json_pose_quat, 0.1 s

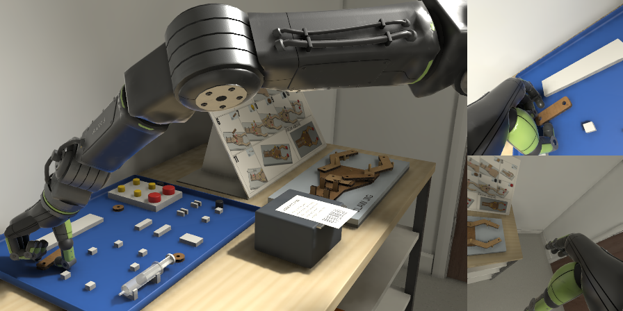R 380 -138 362, 0 0 -100, 100 0 0, 96, tips 15 -12 123, 21 106 124, 4 106 125, -13 107 122, -28 104 102. L 325 747 1, 0 0 -100, -63 -78 0, 16, tips 17 -25 107, 17 -69 108, 7 -44 74, -10 -41 66, -21 -39 60. Base. Camera -465 675 450, 90 -28 -33, -29 -96 0
{"right": {"position": [0.380, -0.138, 0.362], "rotation": [0.000, 0.707, 0.707, -0.001], "gripper": 0.096, "thumb": [0.015, -0.012, 0.123], "index": [0.021, 0.106, 0.124], "middle": [0.004, 0.106, 0.125], "ring": [-0.013, 0.107, 0.122], "little": [-0.028, 0.104, 0.102]}, "left": {"position": [0.325, 0.747, 0.001], "rotation": [0.000, 0.943, -0.333, 0.001], "gripper": 0.016, "thumb": [0.017, -0.025, 0.107], "index": [0.017, -0.069, 0.108], "middle": [0.007, -0.044, 0.074], "ring": [-0.010, -0.041, 0.066], "little": [-0.021, -0.039, 0.060]}, "base": [0.000, 0.000, 0.000]}

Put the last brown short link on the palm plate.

{"left": {"position": [0.324, 0.747, 0.002], "middle": [0.007, -0.044, 0.073], "little": [-0.022, -0.039, 0.059]}}
